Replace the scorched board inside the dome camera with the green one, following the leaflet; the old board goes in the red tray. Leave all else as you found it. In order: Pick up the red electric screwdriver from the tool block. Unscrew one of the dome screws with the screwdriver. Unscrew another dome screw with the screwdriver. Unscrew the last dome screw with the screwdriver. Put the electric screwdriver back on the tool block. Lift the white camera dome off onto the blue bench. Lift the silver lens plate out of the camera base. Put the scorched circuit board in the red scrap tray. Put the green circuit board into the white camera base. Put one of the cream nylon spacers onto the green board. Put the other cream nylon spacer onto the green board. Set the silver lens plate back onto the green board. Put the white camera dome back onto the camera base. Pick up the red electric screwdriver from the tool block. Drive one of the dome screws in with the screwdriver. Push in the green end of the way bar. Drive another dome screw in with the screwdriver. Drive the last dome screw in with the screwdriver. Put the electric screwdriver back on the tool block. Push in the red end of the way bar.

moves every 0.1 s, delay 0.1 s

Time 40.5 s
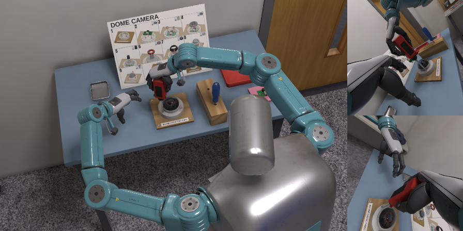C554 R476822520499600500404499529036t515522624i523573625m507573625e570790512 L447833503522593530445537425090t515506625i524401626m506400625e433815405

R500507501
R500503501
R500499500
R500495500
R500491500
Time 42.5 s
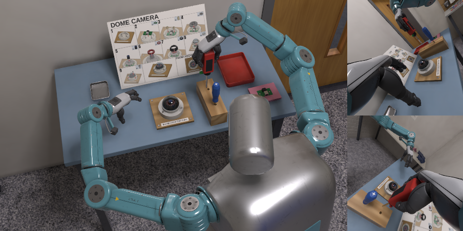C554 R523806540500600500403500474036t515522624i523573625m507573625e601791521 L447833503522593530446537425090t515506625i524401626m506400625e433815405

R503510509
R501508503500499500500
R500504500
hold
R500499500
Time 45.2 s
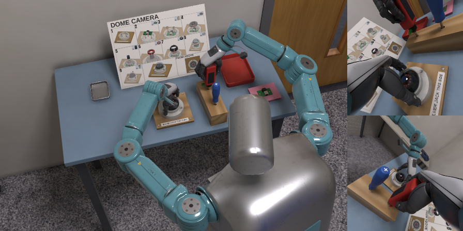C554 R525830543499600500404499473036t515522624i523573625m507573625e607804522 L485857528500600500462500407090t515506625i524401626m506400625e453811438

L500502499
hold
L500500500
hold
hold
hold
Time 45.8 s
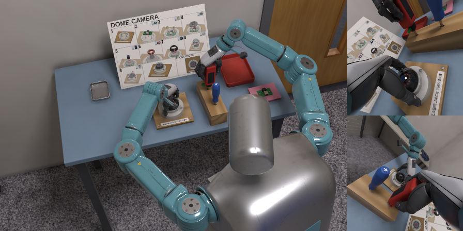C554 R525830543499600500404499473036t515522624i523573625m507573625e607804522 L485858528500600500462500407090t515506625i524401626m506400625e453812438

R500500500t501514497i500493499m500493498 L500500500t500495500i500505500m500506500
Rt500501500i500499500m500499500 Lt500489500i500511500m500511500
Rt500499500i500501500m500501500 Lt500489500i500511500m500512500
Rt500499500i499502500m500502500 Lt500490500i500509500m500506500
Rt500499500i500502500m500502500 Lt500501500i500499500m501500500
Rt500498500i500503500m500502500 Lt500490500i499504500m500505499
Rt500491500i500508500m500508500 Lt501479499i499509500m500510499
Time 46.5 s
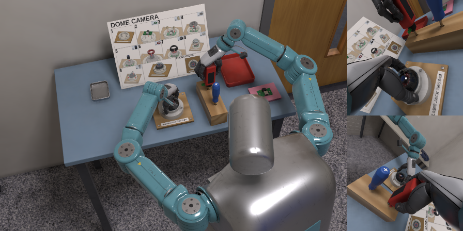C554 R525830543499600500404499473042t515519624i523576626m507576625e607804522 L485858528500600500462500407072t515497625i524410626m506410625e453812438

Rt500492500i500506500m500507500 Lt501470497i499515500m500515498
Rm500504500
Lt501470496i499516499m500516498
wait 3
Lt502472497i499514499m500515498
Lt502473497i499513499m500514498
Lt501474498i499512500m500513499
Lt501475498
Lt501476498m500512499
Lt501477498
Lt501476498
hold
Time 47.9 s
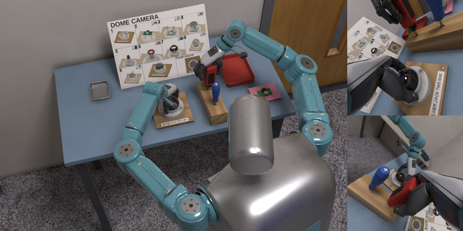C554 R525830543499600500404500473056t515511624i523582626m507582625e607804522 L485858528500600500462500407068t516495624i524412625m506412625e453812438

R500498500 L500498500
R500493500 L500496500
R500485499 L500492500
R500477499 L500489500
R500469500e494481499 L500485500
R500463500e493477498 L500481500
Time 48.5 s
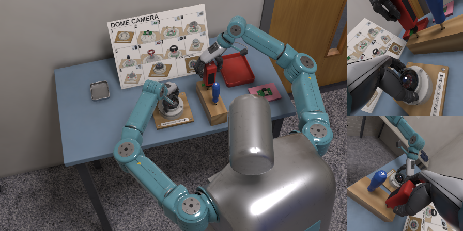C554 R525824543499600500404499473056t515511624i523582626m507582625e606801522 L485855528500600500462500407068t516495624i524412625m506411625e453810438

R500464500 L500479500
R500470500 L500480500
R500478500 L500484500
R500487500 L500490500
R500494500 L500494500
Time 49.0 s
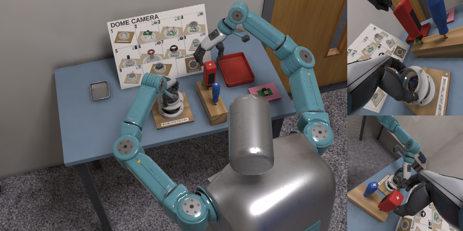C554 R525808543499600500404499473056t515511624i523582626m507582625e601791521 L485845528500600500462500407068t516495624i524412625m506411625e453806439

R500498500
hold
hold
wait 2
L498497499
L496494497500499500500
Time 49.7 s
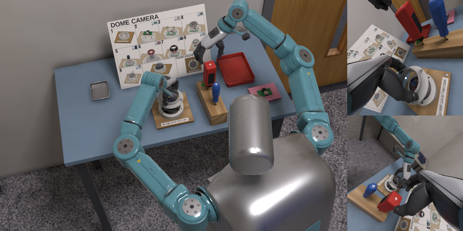C554 R525806543499600500404499473056t515511624i523582626m507582625e601791521 L485844528500600500462500407068t516495624i524412625m506411625e453805439

L488492493500497500500
L480494488500495500500
L470499482500493500500e480497478
L464505478500491500500e477499472
L460511476500489500500t502476498i498512500m499513498
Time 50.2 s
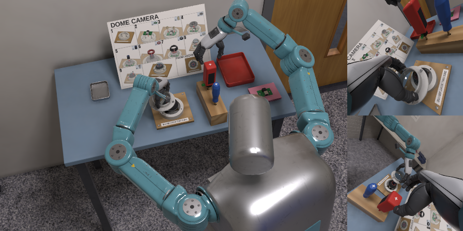C554 R525806543499600500404499473056t515511624i523582626m507582625e601791521 L474842522500600500470500404068t516495624i524412625m506411625e447804433

L459515476499488500500
L462520477499489500500
L466523480500490500500
L474526484500491500500
L482525489500493500500
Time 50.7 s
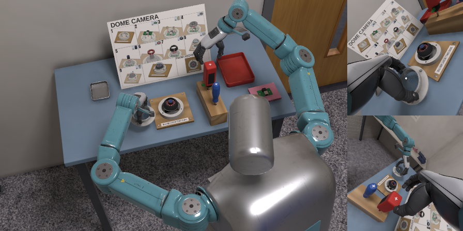C554 R525806543499600500404499473056t515511624i523582626m507582625e601791521 L454852511500600500490500401068t517495625i523412626m505412625e437808418

L490523494499496501500
L496519497499498501500e499505497
L499515500500499500500e500503499
L500512500t500475498m501513498
L500509500
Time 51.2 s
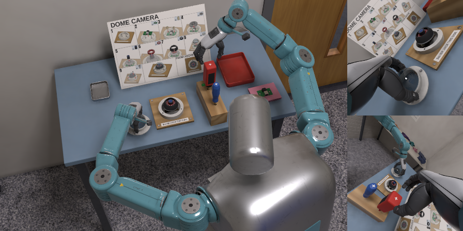C554 R525806543499600500404499473056t515511624i523582626m507582625e601791521 L450862509500600500496500400068t517495625i523412626m505412625e436812414

L501506500
L500503500
L500501500
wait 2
Lt499487500i500506500m500507499
Lt500499500i500499500m500500501
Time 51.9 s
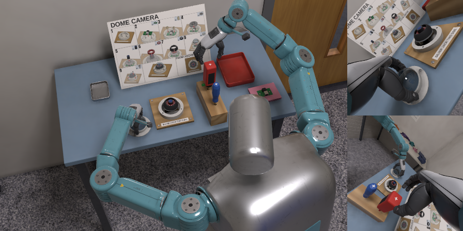C554 R525806543499600500404499473056t515511624i523582626m507582625e601791521 L451865509500600500496500400068t516495625i524412626m506412625e436814414

Lt500501500m500499500
Lt500501500i500498500m500498500
Lt500501500i500498500m500498500
Lt500502500i500497500m500497500
Lt500508500i500492500m500492500
Lm500492500
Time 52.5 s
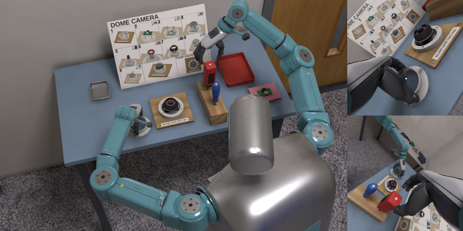C554 R525806543499600500404499473056t515511624i523582626m507582625e601791521 L451865509500600500496500400079t516501625i524406626m506406626e436814414

Lt499505500i500495500
hold
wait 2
L500496500
L500491500
L500483500
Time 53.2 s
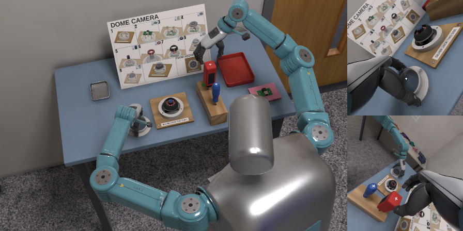C554 R525806543499600500404499473056t515511624i523582626m507582625e601791521 L451864509500600500496500400090t515506625i524401626m506401626e436813414

L501476500
L503468502
L508463505
L520464512501501500500
L532470519501502500500e511483523
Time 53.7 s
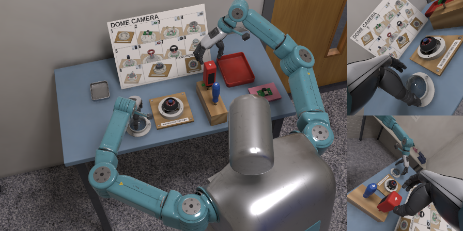C554 R524806543499600500404500473056t515511624i523582626m507582625e601791521 L452850510500600500496500400090t515506625i524401626m506401626e436808415

L539479524500503500500e516485529
L542485525500503500500
L543492525501502500500
L541496524501502500500
L535501521501502499500
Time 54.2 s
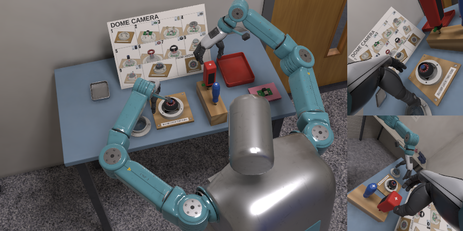C554 R525806543499600500404500473056t515511624i523582626m507582625e601791521 L472840521500600501491501400090t515506625i524401626m506401626e444802429

L528506517
L517513510
L507517504e503505503
L500515501
L500509500
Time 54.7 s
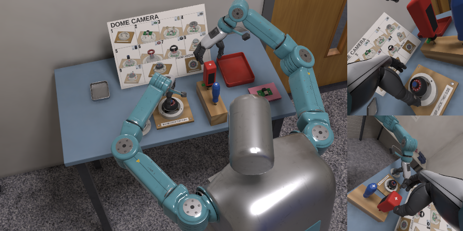C554 R525806543499600500404500473056t515511624i523582626m507582625e601791521 L485844528500600501490501401090t515506625i524401626m506401626e452803437

L500504500
L500502500
hold
hold
hold
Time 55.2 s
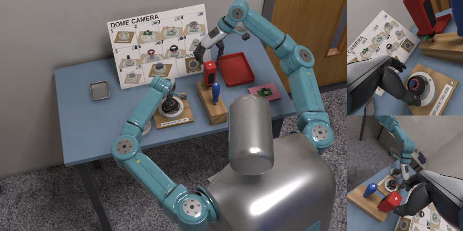C554 R525806543499600500404499473056t515511624i523582626m507582625e601791521 L485847528501600502490502401090t515506625i524401626m506401626e452804437

L500502500t500495500i500504500m500504500
L500505499
L500510499500501500500i500504500m500504500
L500515500t500496500i500504500m500505500
L499518500t500496500i500504500
L500517500t500499500i500501500m500499500
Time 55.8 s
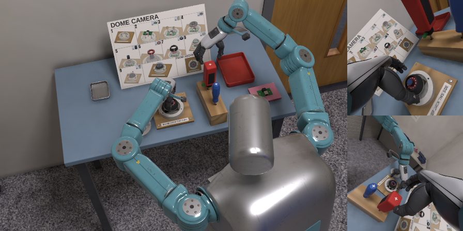C554 R525806543499600500404499473056t515511624i523582626m507582625e601791521 L485851528501600502489502401079t515500625i524406626m506406626e452807437

L500514500t500494500i500502500m500503500
L500511500t500499500i500501500m500502500
L500508500t500496500i500502500
L500506500t500490500i500506500m500506499
L500503500t500501500i500501500m501500500
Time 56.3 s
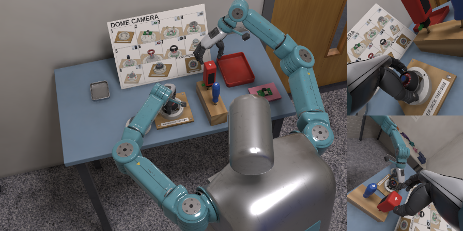C554 R525806543499600500404499473056t515511624i523582626m507582625e601791521 L485858528501600502489502401071t515495625i524409626m506409626e452810437

Li500499500m500499500
L500500500
hold
hold
Lt500499500i500501500m500503500
Lt500493500i500507500m500508500
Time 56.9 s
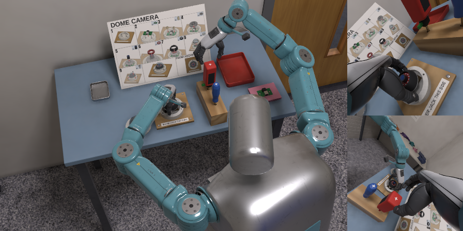C554 R525806543499600500404499473056t515511624i523582626m507582625e601791521 L485858528501600502489502401071t515496625i524410626m506410625e452811437

Lt500500499i500499500m500501500
L500500501t500492500i500503500m500503500
Lt500499500m500502500
Lt500495500i500507500m500505500
Lt500501500i500504500m500505500
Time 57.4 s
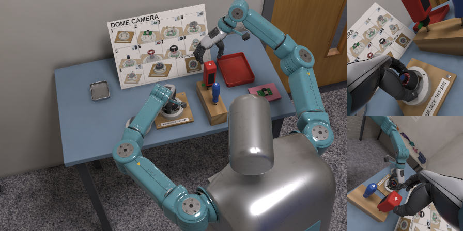C554 R525806543499600500404499473056t515511624i523582626m507582625e601791521 L484858528501600502489502401060t515491625i524415626m506416625e452811437

Li500504500m500501500
Lt500490499m500504499
Lt501477497i499507499m500508498
Lt502469494i499512498m500513497
Lt502474496
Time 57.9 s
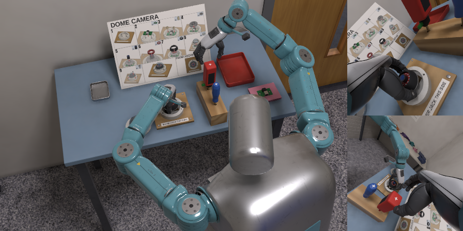C554 R525806543499600500404499473056t515511624i523582626m507582625e601791521 L485858528501600502489502401055t515488624i524418626m506418625e452811437

hold
Lt502479497i499511499m500512498
Lt501481497i499509499m500510498
Lt501483498i499508499m500509498
Lt501485499i499507500m500508499
Lt501486499m500507499
Lt501486499i499506500
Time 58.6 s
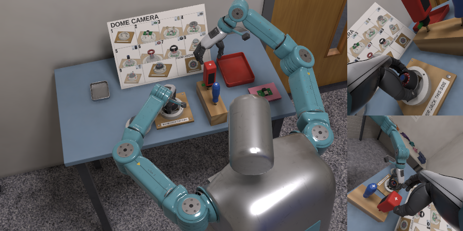C554 R525806543499600500404499473056t515511624i523582626m507582625e601791521 L485858528501600502489502401055t515489624i524418625m506419625e452811437

hold
Lt501485499i499507500
hold
L500498500
L500495500t501483498i499508499m500509498
L500492500t501482498
L500490500
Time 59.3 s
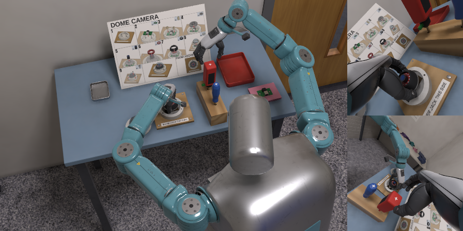C554 R525806543499600500404499473056t515511624i523582626m507582625e601791521 L485857528501600502489502401055t515489625i524418626m506419625e452810437

L500488499
L500487499t501483498
L500489500m500508499
L500493501
L500497500
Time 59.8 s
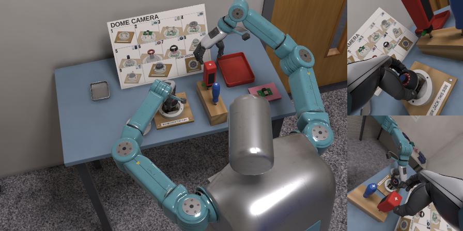C554 R525806543499600500404499473056t515511624i523582626m507582625e601791521 L485851528500600502489502401055t515489625i524418625m506419625e452808437

L500498500
hold
Lt501484498
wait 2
Ri500502500
Rt500495501i498507501m499489495
Rt500486501i495514501m498470480
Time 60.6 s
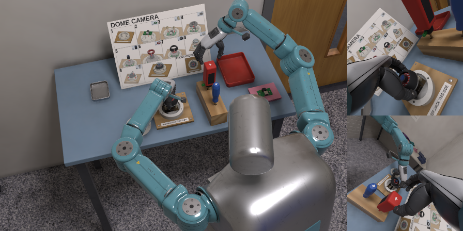C554 R525806543499600500404499473057t515511624i523583626m507582625e601791521 L485851528501600502489502401055t515489624i524418625m506419625e452807437

Rt501482499i495519498m499465462
Rt501483498i494514498m501475460
Ri496509498
hold
Rm500500494
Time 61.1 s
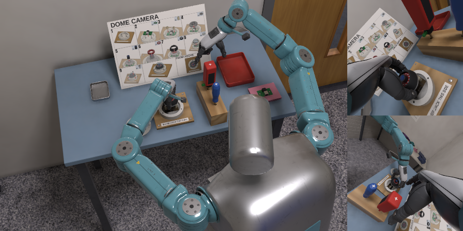C554 R525806543499600500404499473071t515488623i516605624m506543579e601791521 L485851528501600502489502401055t515489624i524418625m506419625e452807437

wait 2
Rm500500499
hold
R500499500t500507501i500496501 L500499500
R499497500500501500500t500513501i500491501 L500495500
R498494499500503500500t500515501i500488500 L500489500
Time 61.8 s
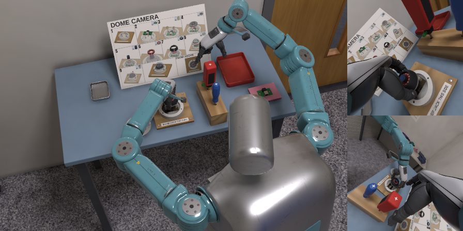C554 R525806543499600500404500473068t516490623i515602625m506543575e601791521 L485851528501600502489502401055t515489624i524418625m506419625e452807437

R493491497500507500500t500513500 L498479499e499486500
R488490495500510500500t500513500 L494470499
R481494492500513500500t500513500i500495499 L484462497
R476500490500517500500t500506500i500489500 L474458495499500500500
R474505490500519500500t500503500i500493500 L464459493
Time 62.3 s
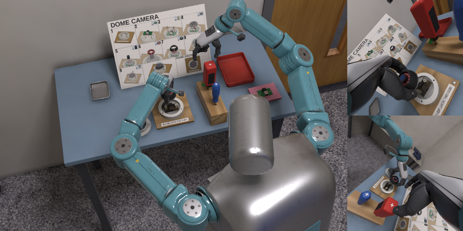C554 R520802541500600500401500486040t516512624i516588625m506543575e599788520 L482839528501600502489502401055t515489624i524418625m506419625e451801436

R475507490500519500500t500502500i500495500 L459465492
R477510490501519500500t500501500i500498500e495496498 L457475492499500501500
R478511491501519501500t500510499i500489499m500500498e495495498 L460483493
R480512492500519501500t500499500i500499500m500500499 L466491494
R481514492500519500500t500508499i500492499m500500499 L473497495
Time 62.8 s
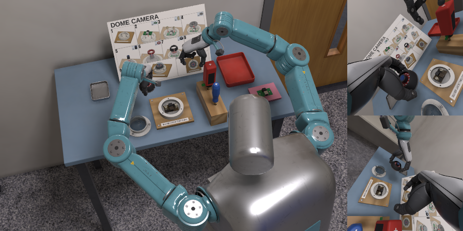C554 R507806536500600501402500521028t516517624i515577625m506543574e595786519 L461822524500600500489500401055t515489624i524418625m506419625e447794432

R481515493500519500500t500497500i500503500m500500501 L482502497
R482515493500519501500 L491503499
R484516493500519501500i500504501 L497502500
R485517493500519500500 L499501500
R485518493500519500500
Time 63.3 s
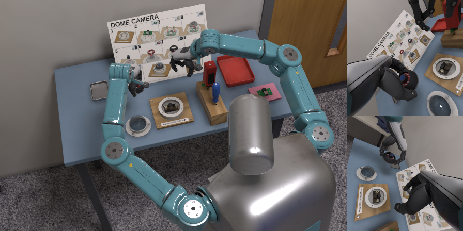C554 R497814533500600500415500553028t516517624i515577625m506543574e588786518 L453822523500600500489500401055t515489624i524418625m506419625e446794430

R485519494500519500500
R486520495500519500500
R487522495500519500500e480502492
R489523495500519500500
R490524495500519500500
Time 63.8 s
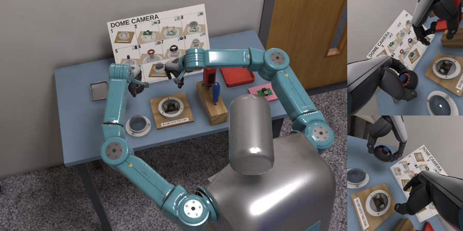C554 R489825530500600500439500579029t515517624i515577626m506543574e577787514 L452823523500600500489500401055t515489624i524418625m506419625e446795430

R491526496500519500500
R493527497501518500500
R495526498501516500500
R497524499500513500500
R499522500500509500500
